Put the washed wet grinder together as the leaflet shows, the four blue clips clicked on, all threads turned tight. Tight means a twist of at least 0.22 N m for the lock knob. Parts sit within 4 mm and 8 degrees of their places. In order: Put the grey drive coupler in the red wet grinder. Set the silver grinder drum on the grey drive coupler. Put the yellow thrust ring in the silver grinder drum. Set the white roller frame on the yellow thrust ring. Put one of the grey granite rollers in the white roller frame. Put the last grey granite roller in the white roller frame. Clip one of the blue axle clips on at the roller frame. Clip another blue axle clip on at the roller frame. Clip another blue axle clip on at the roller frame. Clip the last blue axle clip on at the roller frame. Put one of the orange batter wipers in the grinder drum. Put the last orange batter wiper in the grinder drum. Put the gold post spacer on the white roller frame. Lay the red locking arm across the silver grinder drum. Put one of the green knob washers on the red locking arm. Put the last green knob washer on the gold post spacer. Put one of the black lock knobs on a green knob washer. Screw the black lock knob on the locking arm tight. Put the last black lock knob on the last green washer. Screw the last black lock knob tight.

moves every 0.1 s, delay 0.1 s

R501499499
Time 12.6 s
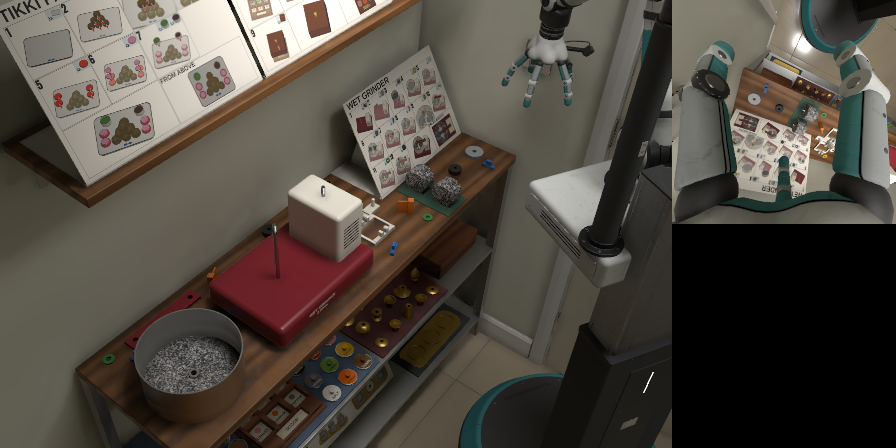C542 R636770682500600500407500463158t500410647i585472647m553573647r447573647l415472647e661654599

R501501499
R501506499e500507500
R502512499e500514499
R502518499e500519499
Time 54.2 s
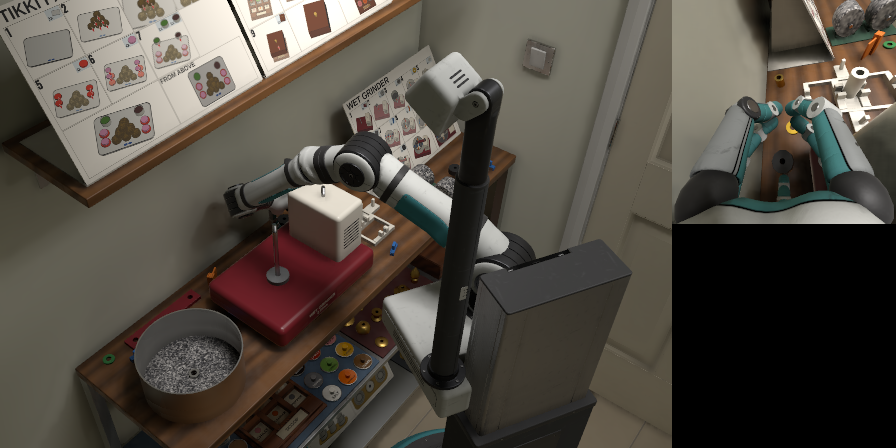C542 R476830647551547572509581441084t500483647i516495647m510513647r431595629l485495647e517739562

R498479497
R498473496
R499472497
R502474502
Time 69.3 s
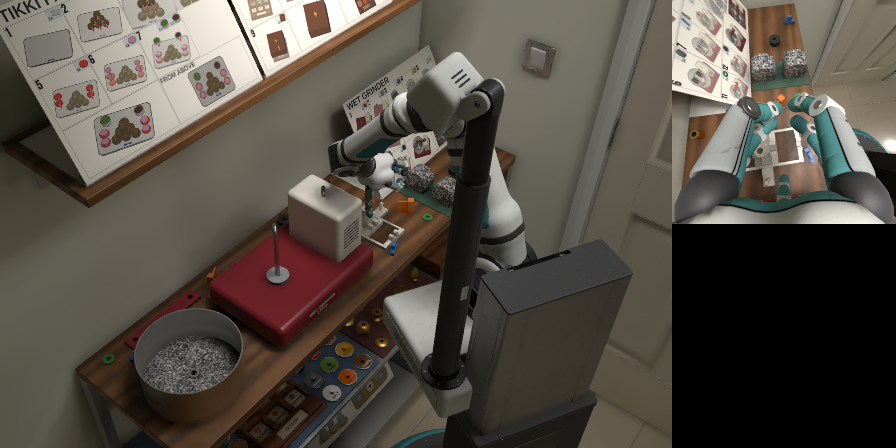C542 R540810637553565554501563423084t500483647i521493649m510513647r431595630l485495647e559698551

R511497438495515504500
R499501437495517505500
R488504437494520506500
R479507438494523508500
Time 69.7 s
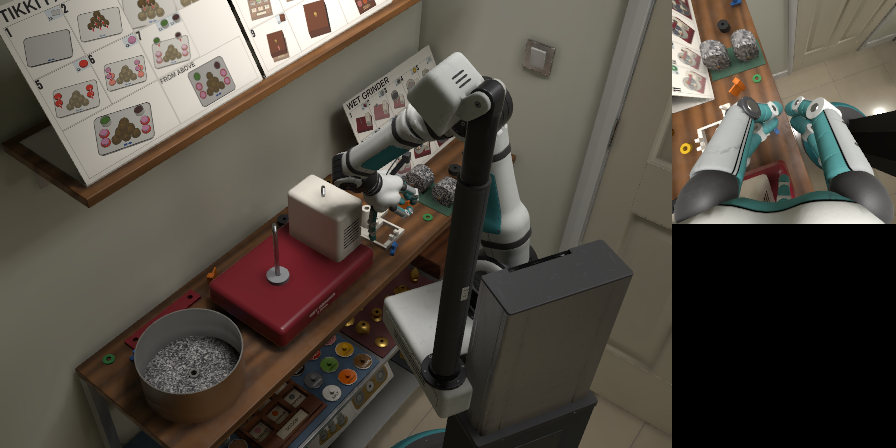C542 R544809606559572536477558422084t500483647i516495647m510513647r431595630l485495647e566693540

R472507439494526509500
R467505439495530511500
R463502439496533514500
R461498439497535515500
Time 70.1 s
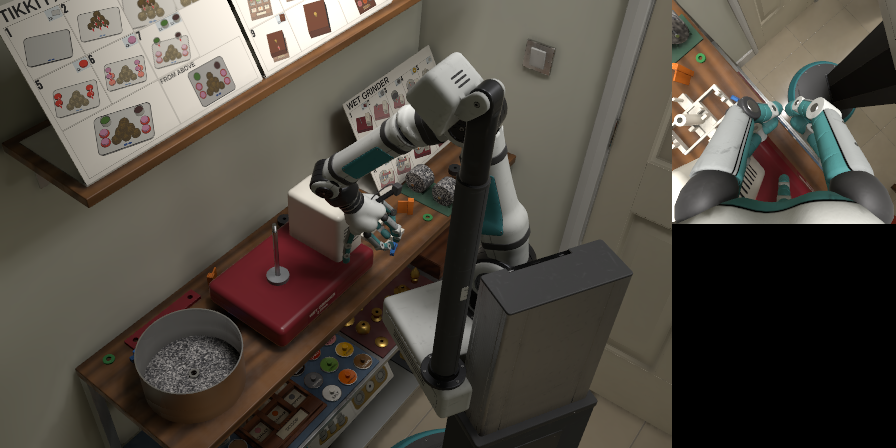C542 R531812578556583508440547435084t500483647i516495647m510513647r431595630l485495647e564693537

R459494441498536516500
R459491443500535516500
R459489446502534514500
R457489456500532509500
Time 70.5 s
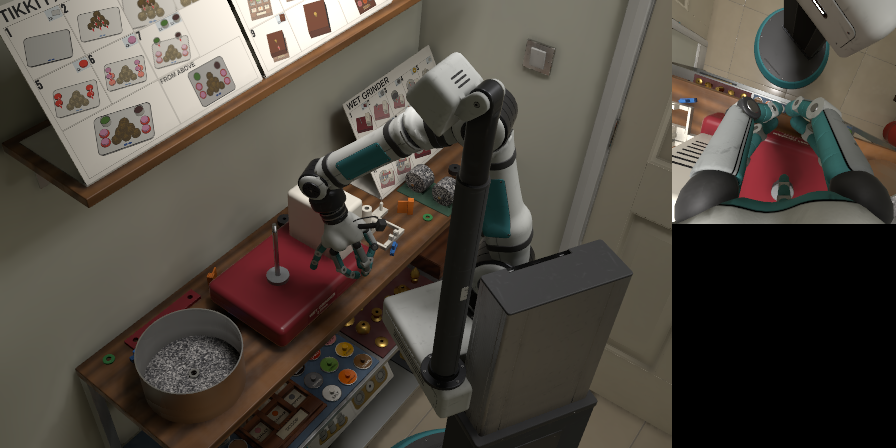C542 R513810552534593485407530476084t500483647i516495647m510513647r431595630l485495647e568691532

R453490468496531503500
R447492483490534498500
R442493495484538496500
R443493501480541496500
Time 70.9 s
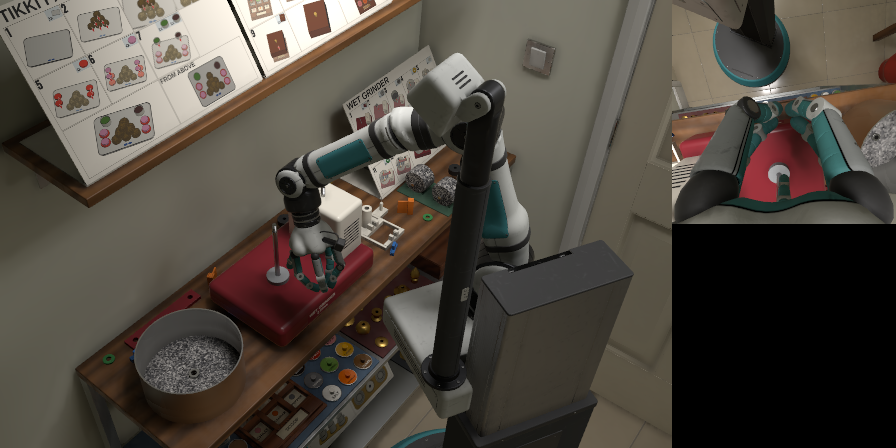C542 R495806540521593469405527516084t500483647i516495647m510513647r431595630l485495647e562693532

R446493503479541498500
R445493504479541502500
R443493504480541505500
R440494506482539507500
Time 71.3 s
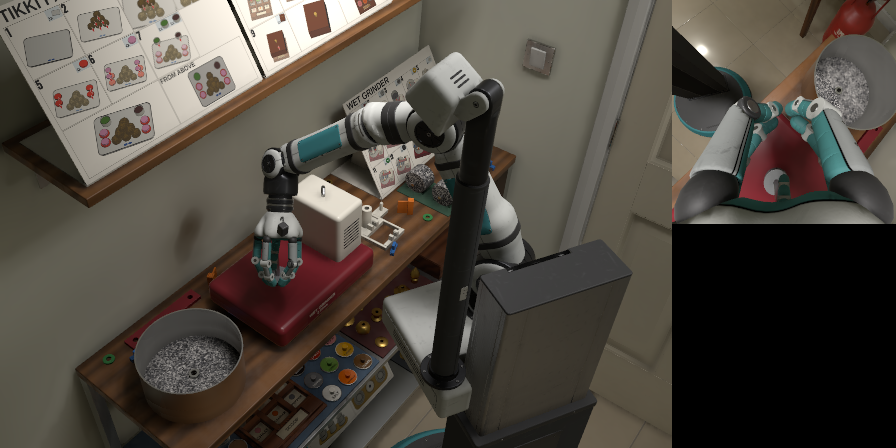C542 R466803540490575435434544561084t500483647i515495647m510513647r431595630l485495647e550699542

R438495508485535508500
R435496513488529509500
R433498517491523508500
R432503519494516506500
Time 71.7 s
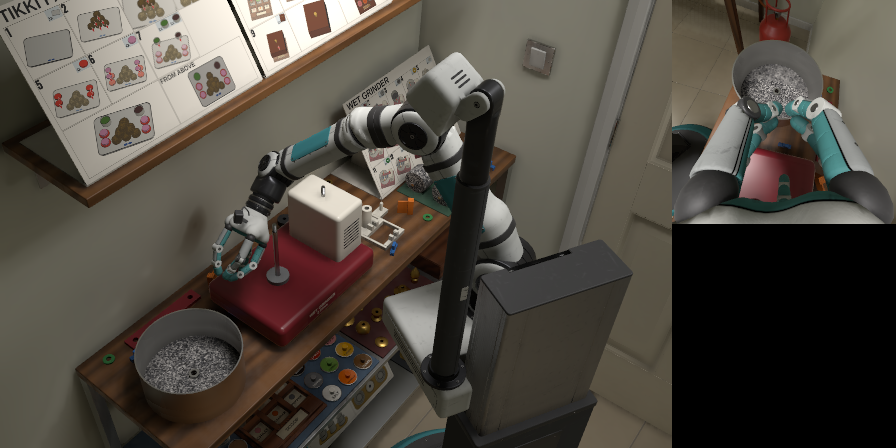C542 R441801543455560434460552575084t500483647i515495647m510513647r431595630l485495647e543704547

R434508520497511505500
R442516519
R454523516499503502500
R471528510
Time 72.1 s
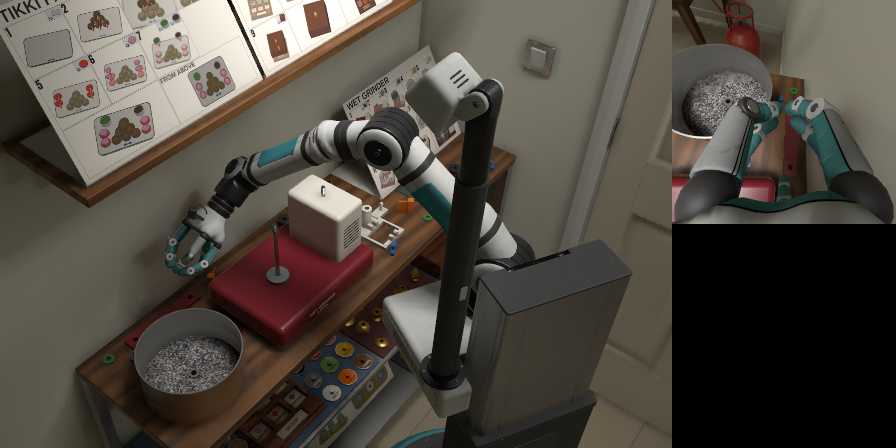C542 R413805552442554439469555578084t500483647i515495647m510513647r431595630l485495647e528718552

R485529505500502502500
R494527502
R499524501
R501521500
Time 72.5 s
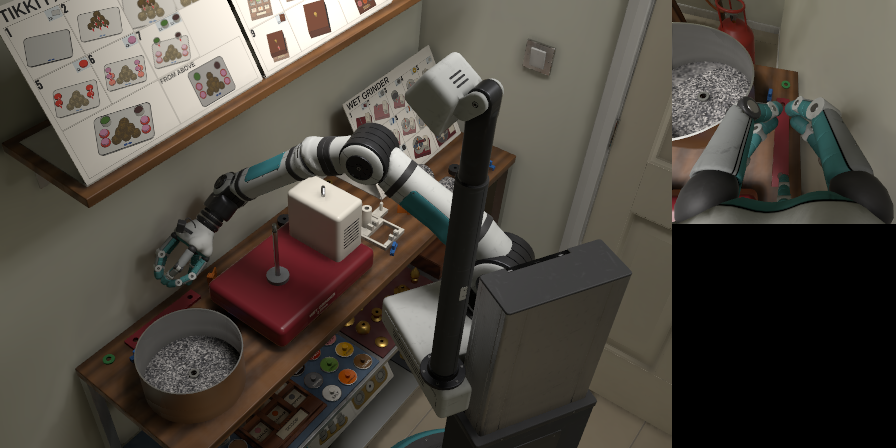C542 R404818555440553440470555578084t500483647i515495647m510513647r431595630l485495647e519730556

R501518500
R501512499
R501508499
hold
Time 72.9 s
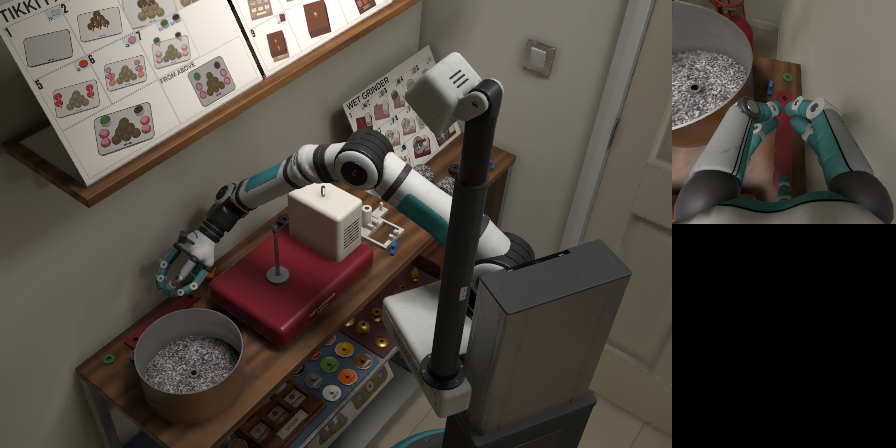C542 R404827555440553440470555578084t500483647i515495647m510513647r431595630l485495647e517734557

hold
hold
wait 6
R501503501
R501507501501500500500
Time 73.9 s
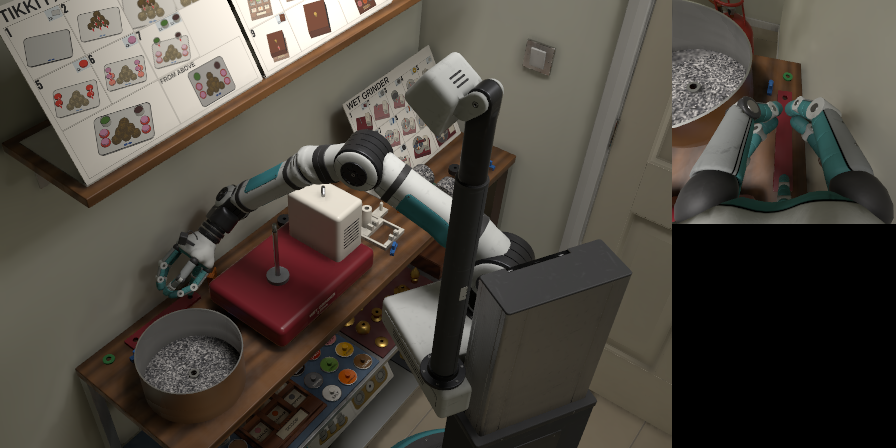C542 R404827555440553440470555578084t500483647i515495647m510513647r431595630l485495647e517734557

R501507501
R502505500
hold
hold
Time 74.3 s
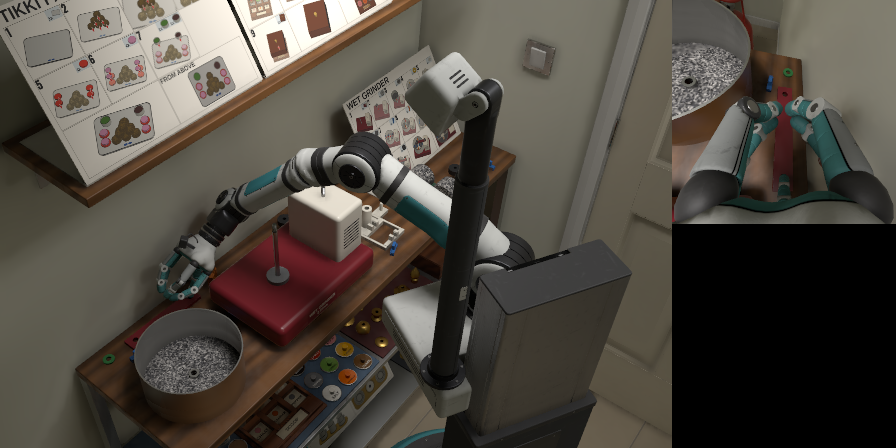C542 R404831556440553440470554578084t500483647i515495647m510513647r431595630l485495647e516736558

Rr500499500
Rr500500499
hold
hold
R501498499
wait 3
R496500491
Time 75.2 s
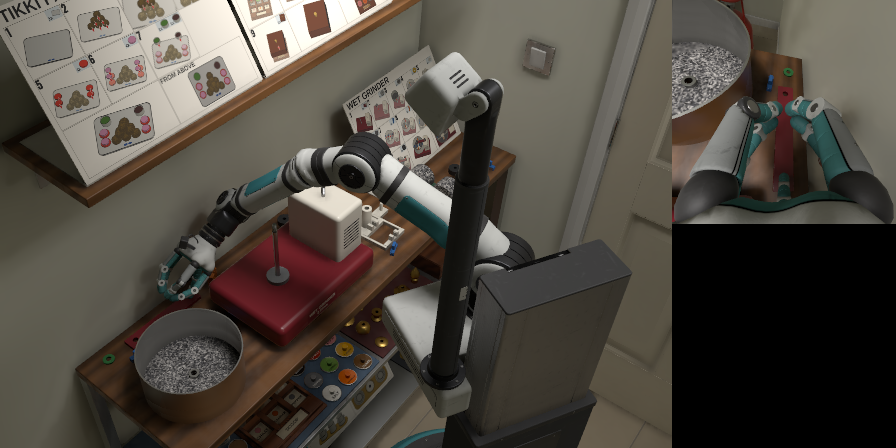C542 R404831556440553440470554578083t500483647i515495647m510513647r433593631l485495647e516736558

R491500484
R490500482r498503498
R492500486r497503497
R496500492r496502497
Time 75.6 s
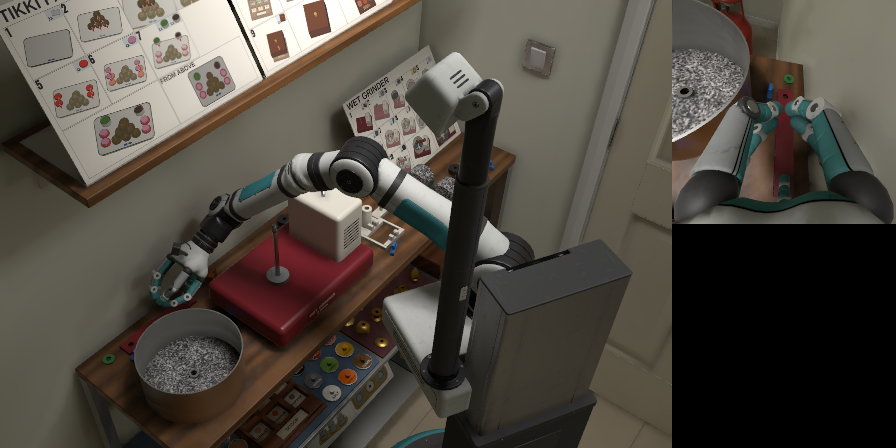C542 R400831550440554441470554579084t500483647i515495647m510513647r432595629l485495647e514737555

Rr496501498
Rr497500499
Rr498498500
Rr498499499
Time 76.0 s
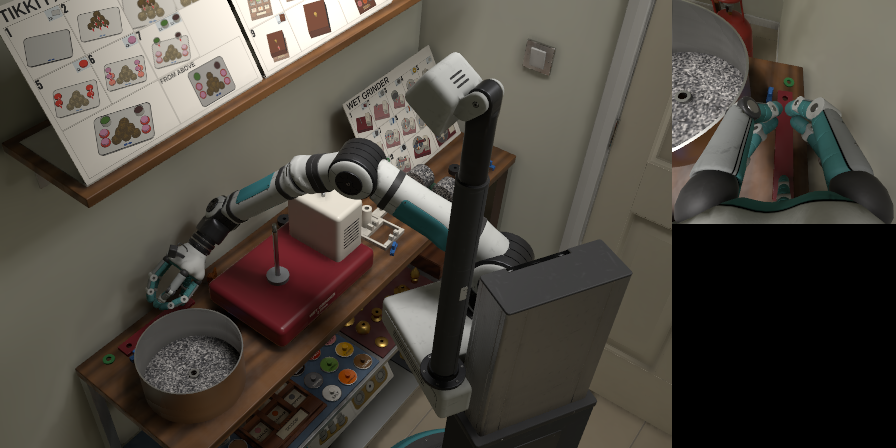C542 R399831549440554441470554579085t500483647i515495647m510513647r430596629l485495647e514737554

Rr499499500
R502501499r501497502
Rr502498502
Rr503498502
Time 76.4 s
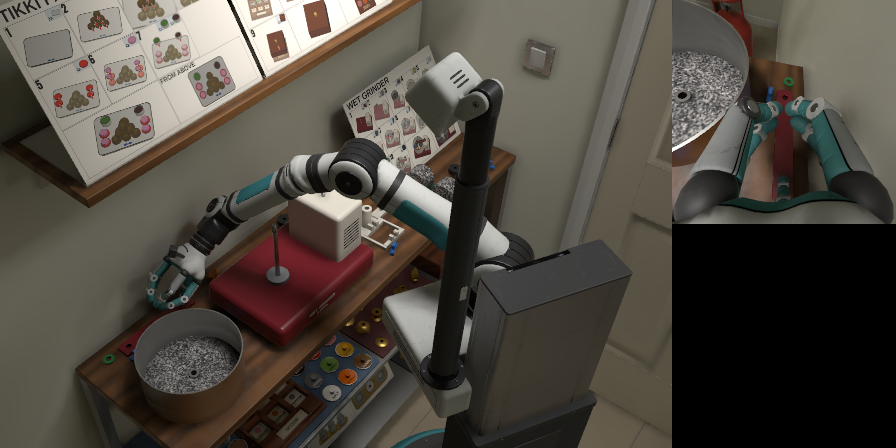C542 R399831549440554441470554579085t500483647i515495647m510513647r430595629l485495647e514737554

Rr503499502
Rr503500501
Rr501501500
R501499500r498502498
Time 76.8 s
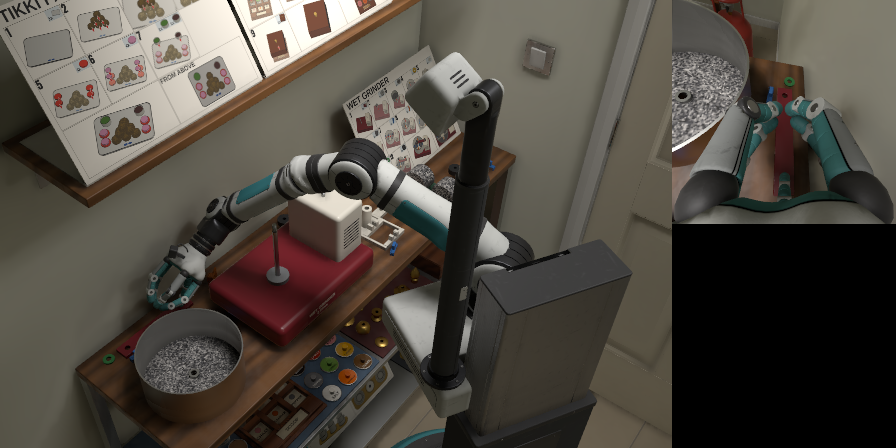C542 R399831549440554441471554579082t500483647i515495647m510513647r434593632l485495647e514738554

R501490500r495503496
R502480500r494503496
R502471500r497501498
R503466501r501499501
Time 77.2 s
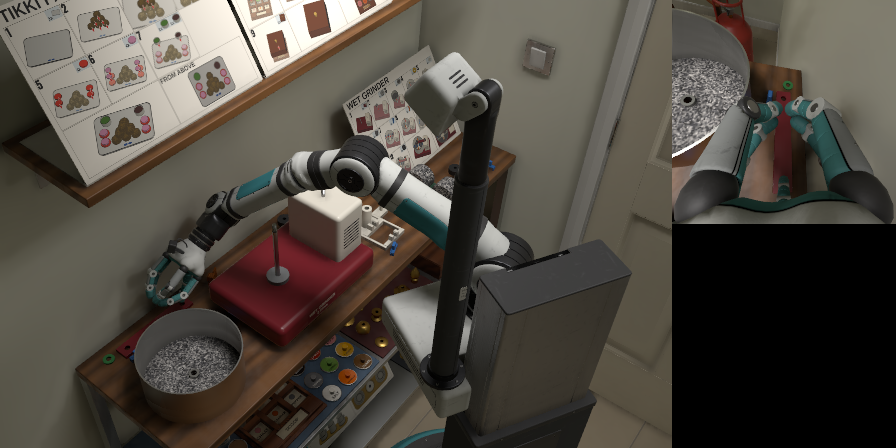C542 R399826549440553441471554579086t500483647i515495647m510513647r429596628l485495647e515735554

R510465509499499499500r502499501
R519467518498499498500
R526471528497499497500
R531477534496498496500
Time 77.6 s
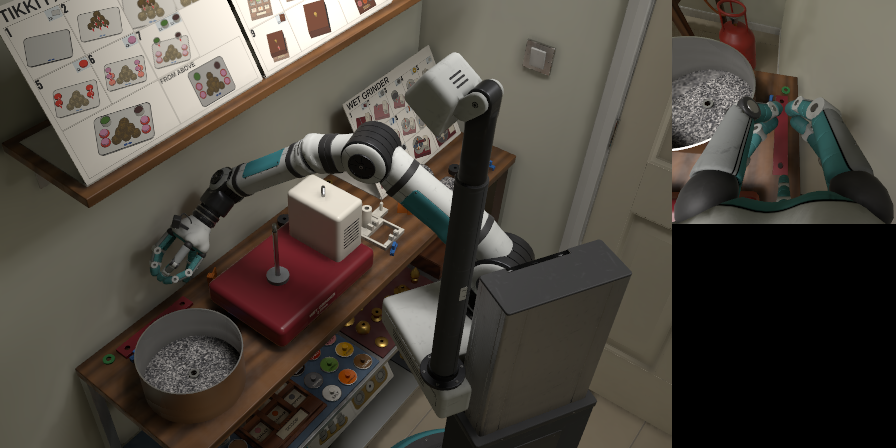C542 R404812554441553439471556577084t500483647i515495647m510513647r431595629l485495647e520727554

R533487534496498496500
R531496532496498496500
R523506524497499497500
R515515514
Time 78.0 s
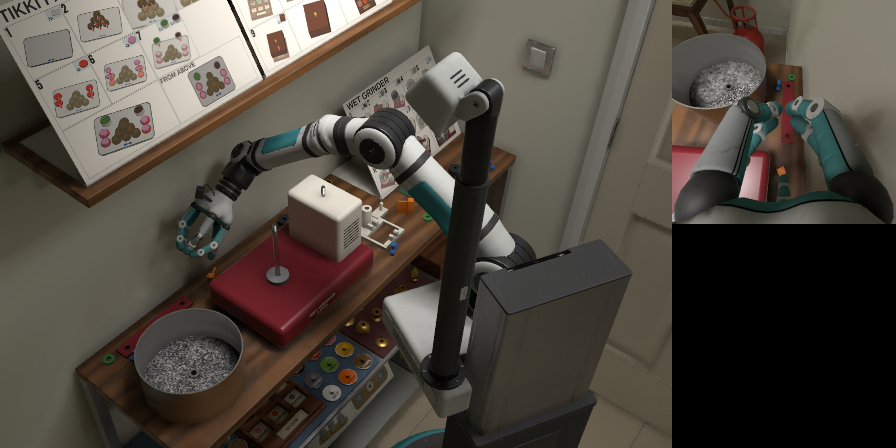C542 R417807569446553435473562573084t500483647i515495647m510513647r431595629l485495647e527724561

R507519505
R503517501
R501513500
R501508500
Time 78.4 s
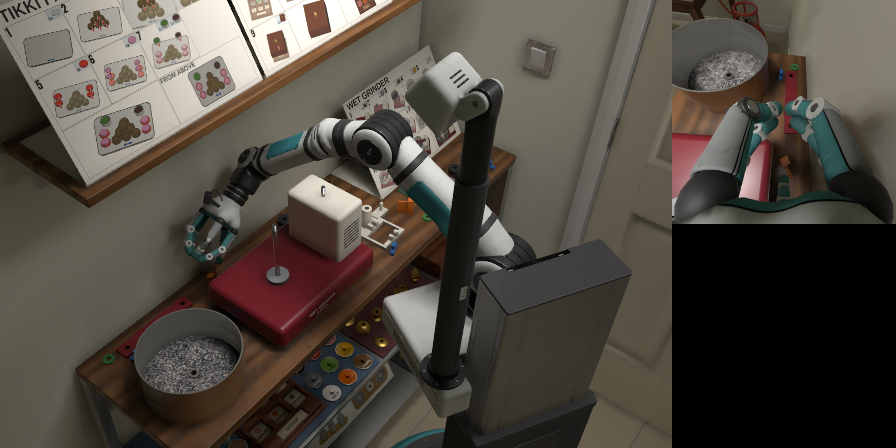C542 R420815572446553434473563573084t500483647i515495647m510513647r431595629l485495647e526727565

hold
R502500499
hold
hold
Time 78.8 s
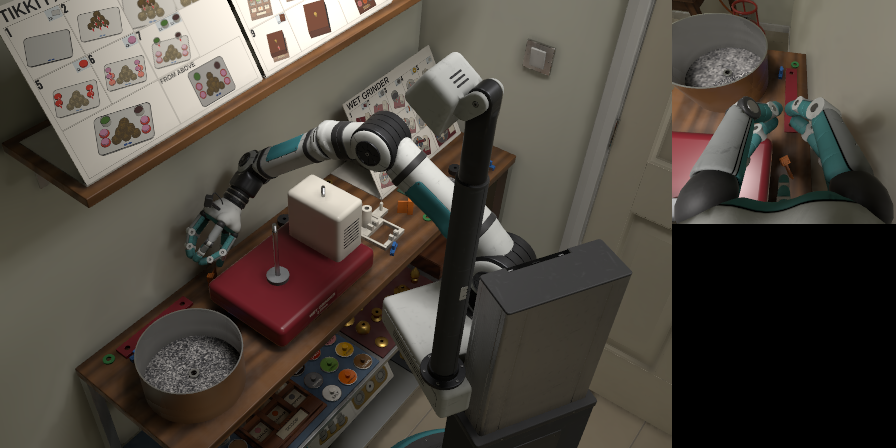C542 R420817572446553434473563573084t500483647i515495647m510513647r431595629l485495647e525729565

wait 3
R501505500
R500512500
R500516501
R501516501
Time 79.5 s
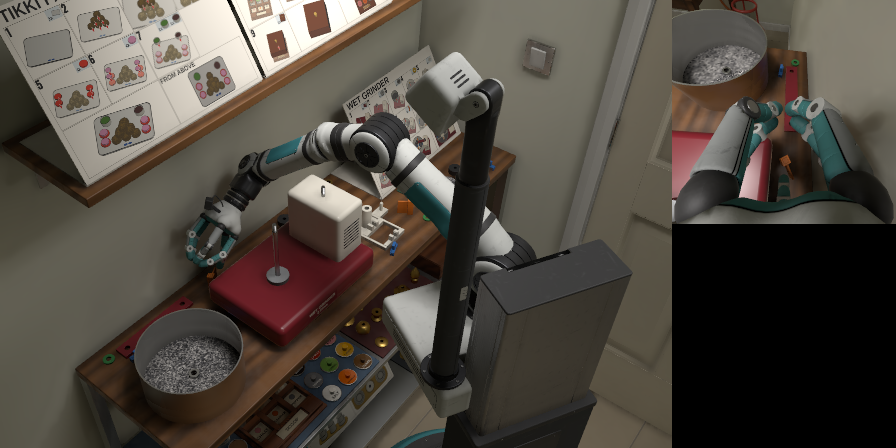C542 R420819572446553434473563573084t500483647i515495647m510513647r431595629l485495647e525730566

R501516501
R500515500
R501513500
R501510499
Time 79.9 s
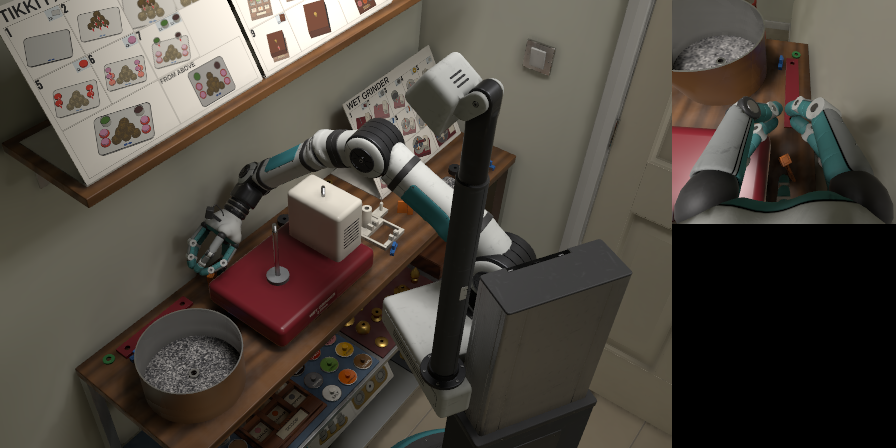C542 R419827572446553434473563573084t500483647i515495647m510513647r431595629l485495647e522735567

R502505499500500500500
R501501499
R497499496500499500500
R493499492501499501500
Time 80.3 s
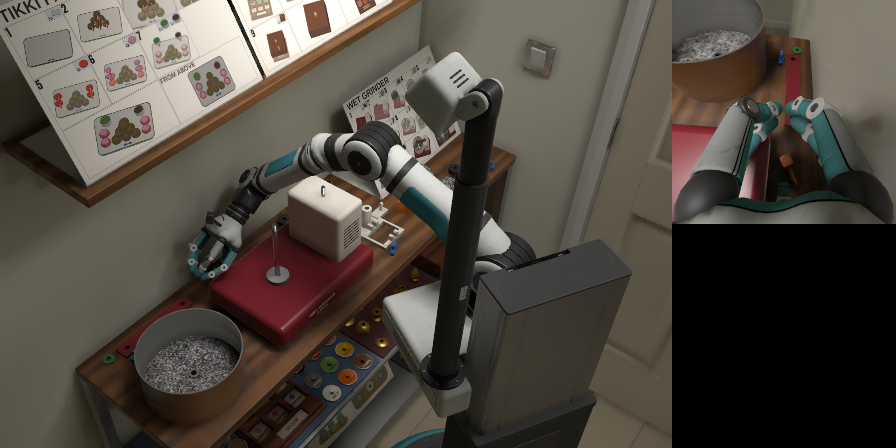C542 R419831572446553434473563573084t500483647i515495647m510513647r431595629l485495647e521737568

R491499490
R490499489501499501500
R489499489501499502500
R490499489501499502500
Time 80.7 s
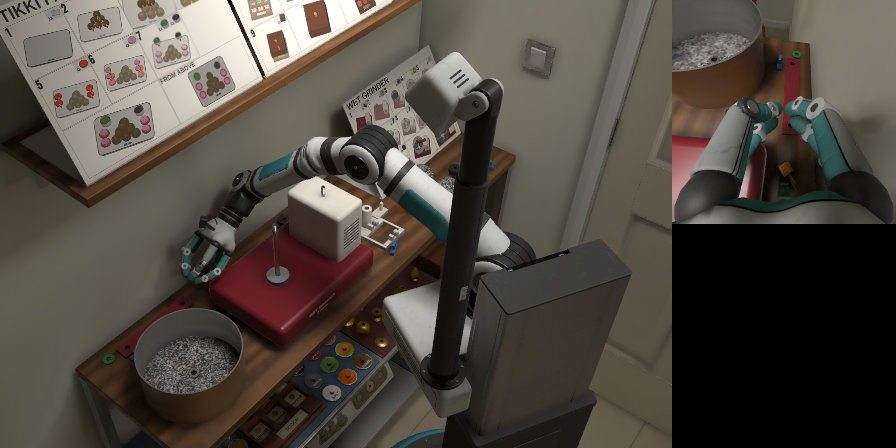C542 R416831569447553434472562573084t500483647i515495647m510513647r431595629l485495647e519738566

R492498491501499501500
R494498493501499501500
R497499496
R500499498
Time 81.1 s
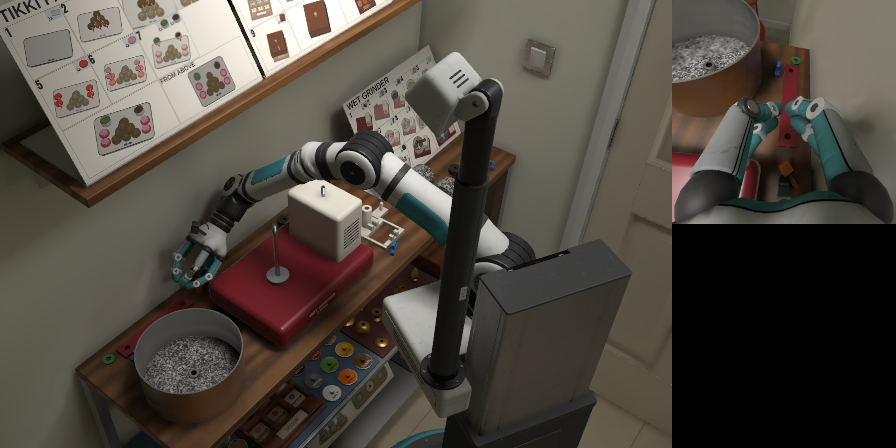C542 R411831565447553434469561573084t500483647i515495647m510513647r431595629l485495647e517740564

hold
hold
hold
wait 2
R502487501
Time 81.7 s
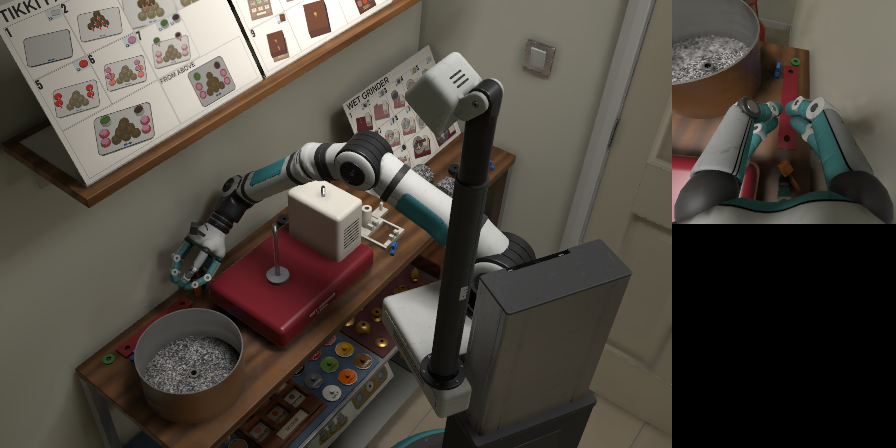C542 R410831564447553434469560573084t500483647i515495647m510513647r431595629l485495647e517740564

R504474501
R507466500
R511466497
R514475493
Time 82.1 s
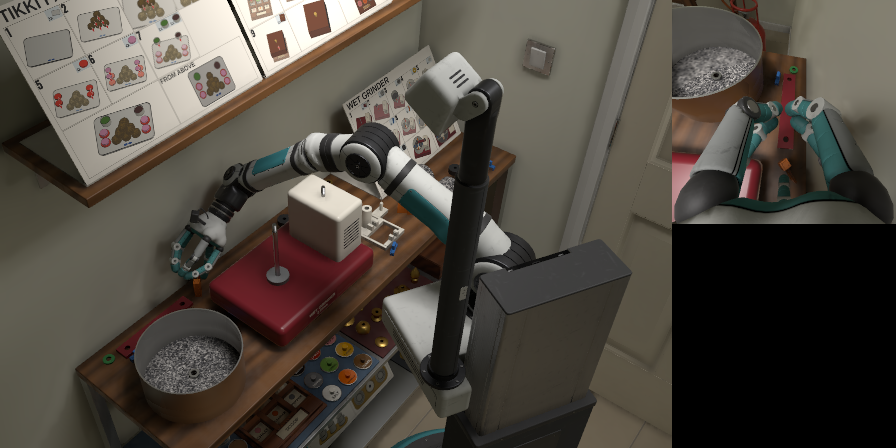C542 R412820565447553434469560574084t500483647i515495647m510513647r431595629l485495647e520734563

R515487490
R510495492
hold
hold
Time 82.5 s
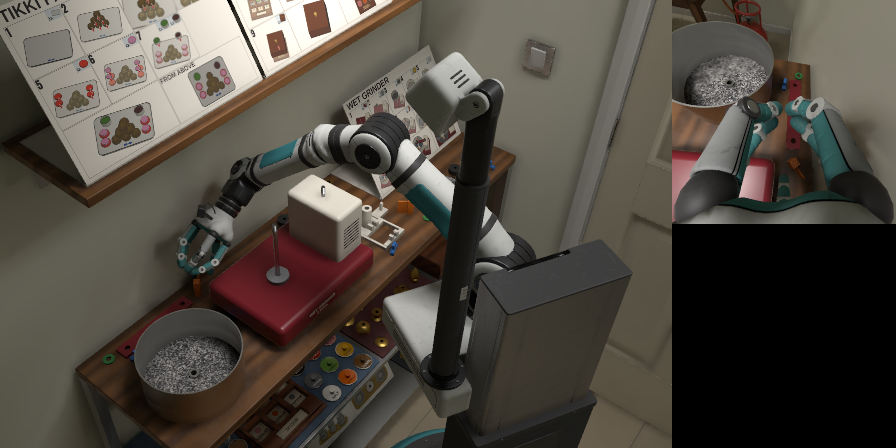C542 R417815562447553434469560574084t500483647i515495647m510513647r431595629l485495647e524726560

hold
Rt500490499i507498500m504506500r501499501l493498500
Rt500491498r507490509
Rt500490498i514495505m504506500r508488510l488496504
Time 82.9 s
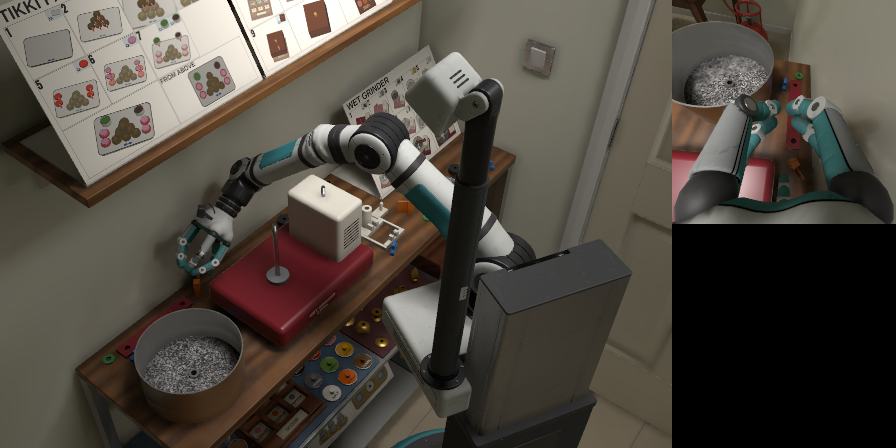C542 R417816562447553434469560573086t500481647i516495647m511514647r431595629l484495647e524726560

Rt500485501i515495505m505507500r509488509l485495505
Ri515495504m505507501r509488508l485495504
Ri516495503m506508501r509488507l484495503
Rt500497500i516495502m506509501r509487507l484495502
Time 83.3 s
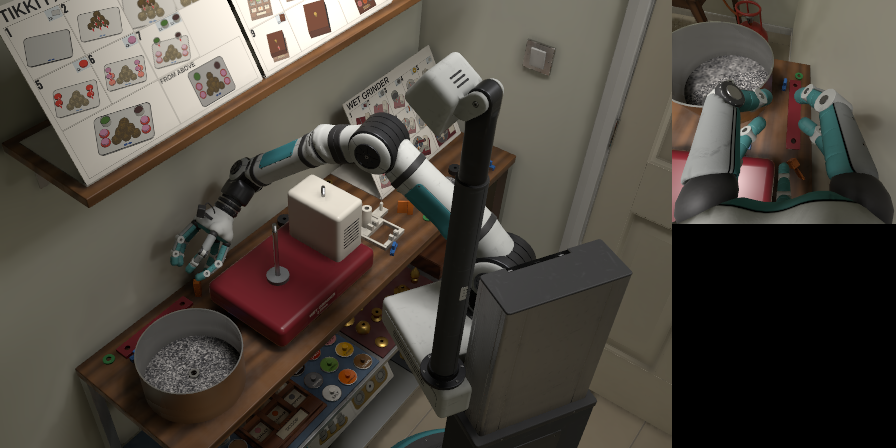C542 R417816562447553434469560573093t500463647i535488651m517523647r443579642l466489651e524726560

Ri516495501m506509501r508488505l484495502
Ri516495500m507509501r507491503l484495501
Ri516495499m507509501r505494501l484494500
Ri516495499m507509500r504495500l484494499
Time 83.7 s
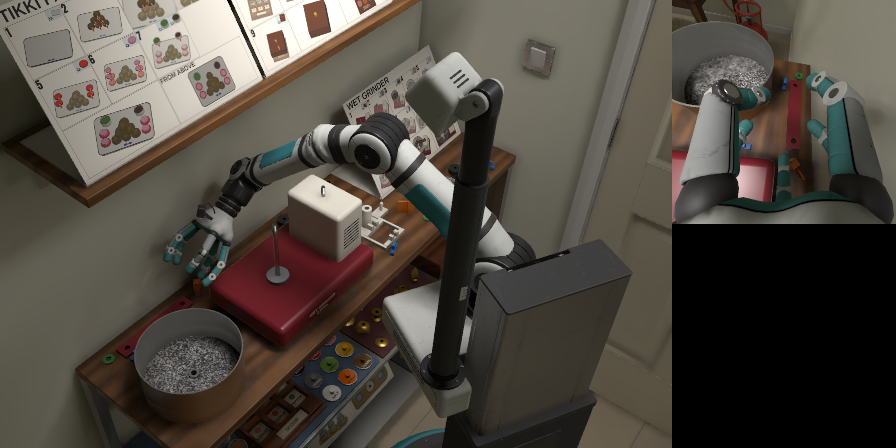C542 R416816562447553434469560573092t500461647i554482653m525534648r452565648l447483654e524726560

Ri516495498m506509500r504495500l484495498
R502498498i516495497m506509499r504495500l484495497
R505495490i516495496m506509499r504495500l484495496
R509491480i516495495m506509498r503495500l484495495
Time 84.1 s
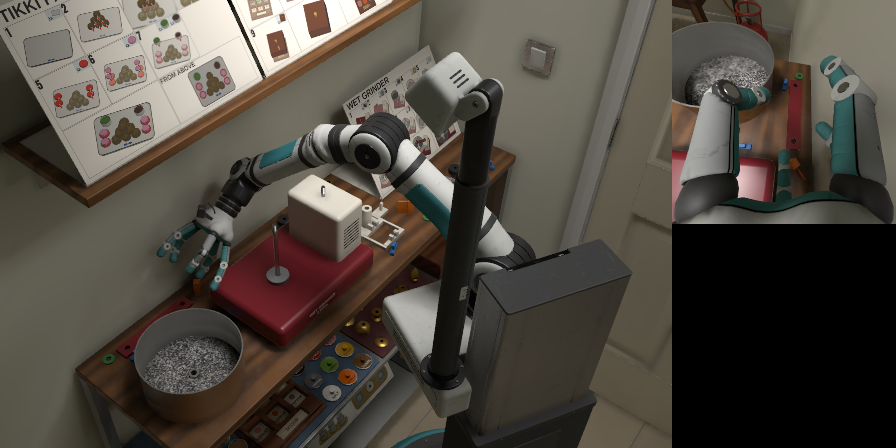C542 R417815562447553434469560573095t500461647i571477651m531543648r457560648l429477652e524726560

R514487467501497499500i515495494m505507499r503496499l485495494
R518484458502494498500i514495493r503496499l488496494
R519483453503489497500i512496493l490497494
R519485452505483497500i512496493l490497494
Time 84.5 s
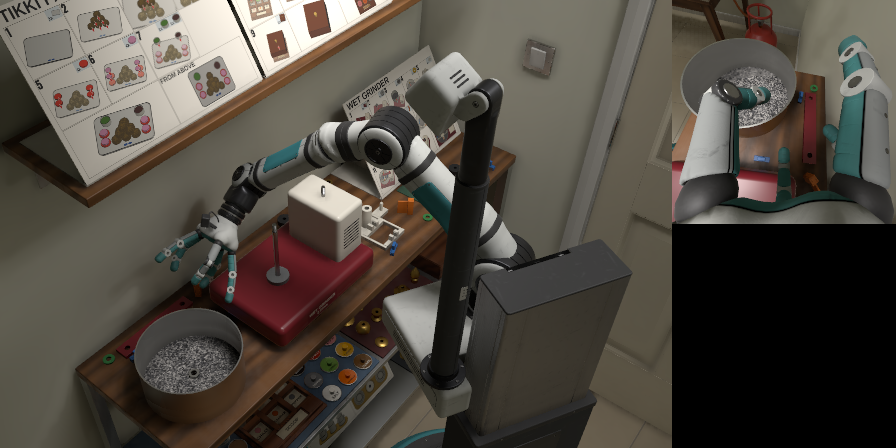C542 R423810546452555432465559573097t500461647i592470644m538552647r461554647l410471645e528718553

R519488451507478496500i511497492l489496493
R520490450508475495500i510497492l489496492
R521494450508474496500i509497493l490497493
R522498450508474496500i509497493l491497492
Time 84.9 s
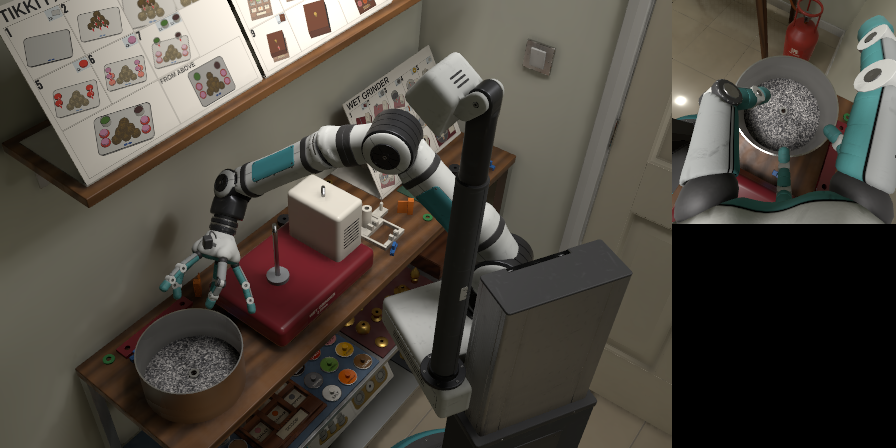C542 R431806527475564427448555566097t500461647i603467636m538553647r462553647l399467638e529713544

R526501452508476497500l492498493
R530503455508479499500i503499497
R537503461507481500500
R543503469507481499500
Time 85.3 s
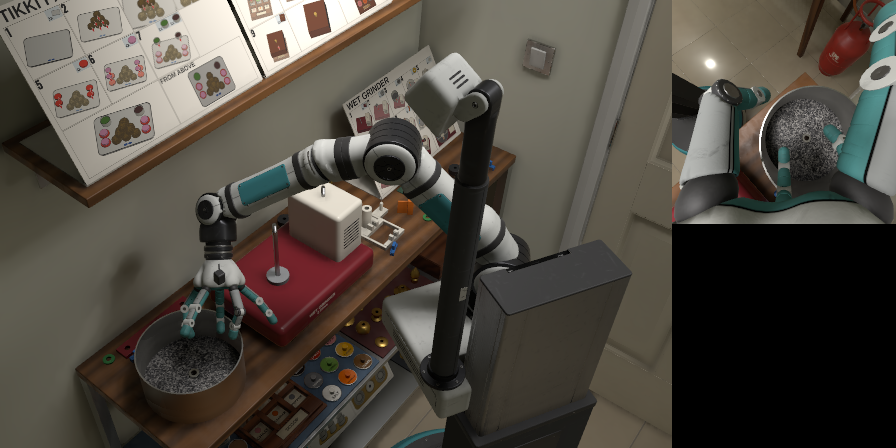C542 R444807504506574433428549548097t500461647i612464630m538553647r462553647l389464630e529711534

R547506483507480500500
R549510497507479501500
R546514514508477501500
R539517527509475502500
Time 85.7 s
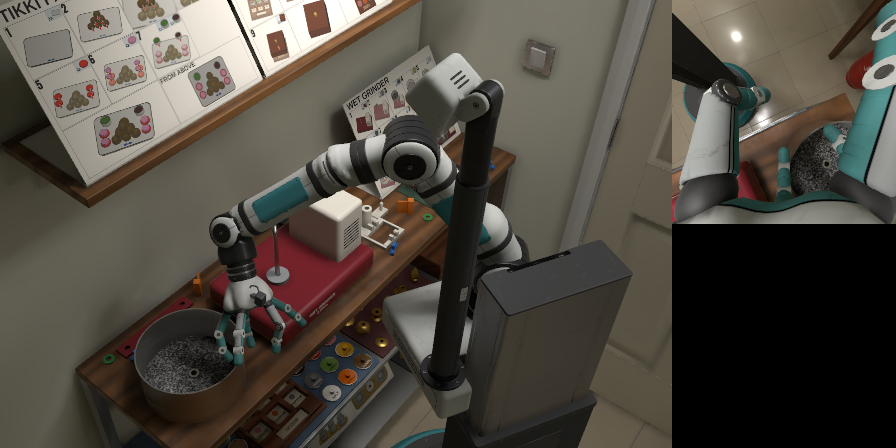C542 R465811499524581446415544529097t500461647i612464629m538553647r462553647l389464630e536705527

R529514535510473504500
R521508539510471505500
R512499539509470506500
R504491536509470507500
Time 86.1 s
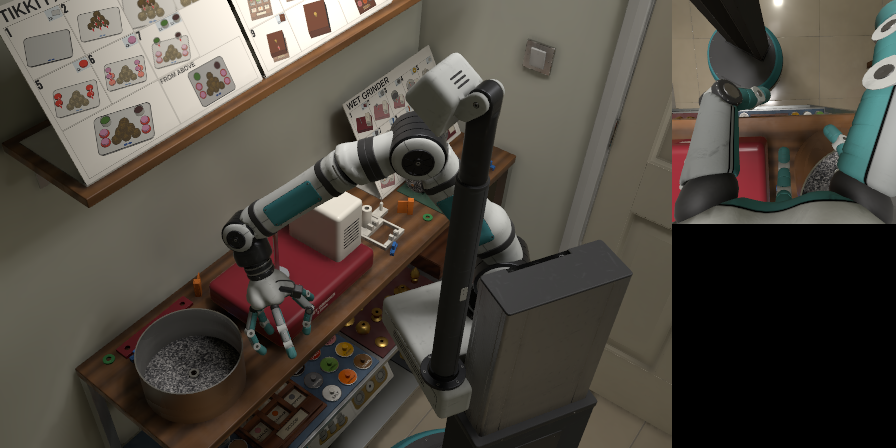C542 R477816513534588468407537502097t500461647i612464629m538553647r462553647l389464630e539703527

R499486531509470508500
R496483525508469508500
R493485517506469505500
R491488509506469503500
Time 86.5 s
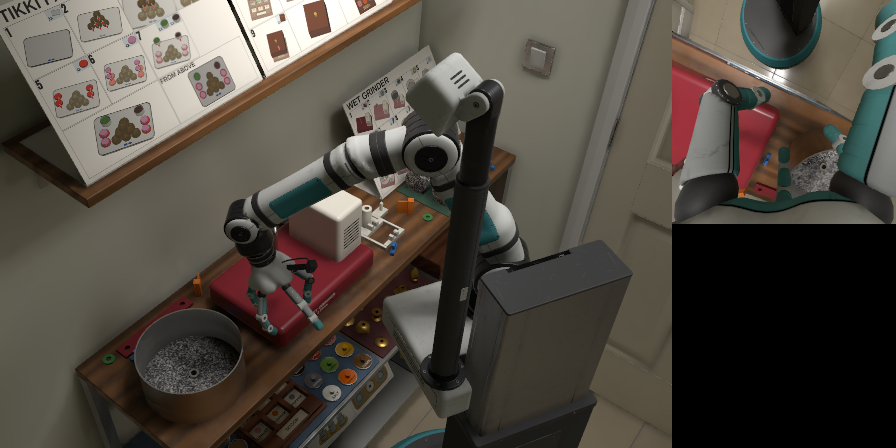C542 R476811528532595497414528458097t500461647i612464629m538553647r462553647l389464630e544700526

R491493501506469500500
R492496495507468498500
R492499491508469497500
R492500489508470497500
